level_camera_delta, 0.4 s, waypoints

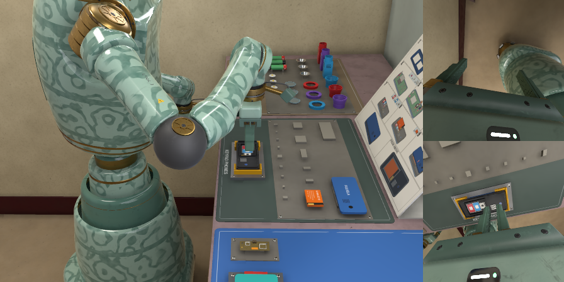R 68 562 928, -1 100 -1, -5 -1 -100, 14. L -129 863 1463, -1 100 -1, -3 -1 -100, 110. Base. Camera 1433, -2 51 86, 100 4 0

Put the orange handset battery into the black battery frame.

R600512389500500500500 L500500500 B500500500
